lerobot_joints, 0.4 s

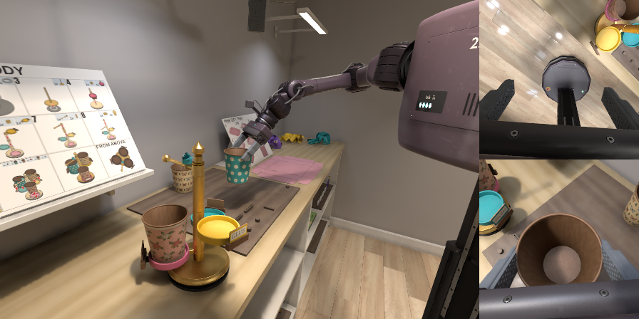R joints 97 108 -111 123 -37 -6 -98, 457 -397 221, 64 19 -74, 29 -96 0, 94. L joints 153 8 -137 79 -79 66 140, 499 117 520, 0 0 -100, 0 -100 0, 110. Torso joints 842. Base. Camera 557 398 443, -12 -95 -29, -99 12 4
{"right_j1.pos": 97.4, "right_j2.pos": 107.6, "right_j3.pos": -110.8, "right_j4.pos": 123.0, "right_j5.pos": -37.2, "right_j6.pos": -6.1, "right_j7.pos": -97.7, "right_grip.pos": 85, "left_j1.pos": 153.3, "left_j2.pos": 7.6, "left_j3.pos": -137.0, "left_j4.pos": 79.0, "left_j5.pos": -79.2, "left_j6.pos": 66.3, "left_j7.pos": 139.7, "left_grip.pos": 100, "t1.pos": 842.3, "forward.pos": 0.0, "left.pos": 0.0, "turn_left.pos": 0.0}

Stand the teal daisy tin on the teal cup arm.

{"right_j1.pos": 95.3, "right_j2.pos": 103.5, "right_j3.pos": -106.6, "right_j4.pos": 135.6, "right_j5.pos": -40.3, "right_j6.pos": -12.0, "right_j7.pos": -90.5, "right_grip.pos": 77, "left_j1.pos": 153.2, "left_j2.pos": 7.5, "left_j3.pos": -137.0, "left_j4.pos": 78.9, "left_j5.pos": -79.2, "left_j6.pos": 66.4, "left_j7.pos": 139.7, "left_grip.pos": 100, "t1.pos": 842.2, "forward.pos": 0.0, "left.pos": 0.2, "turn_left.pos": 0.0}
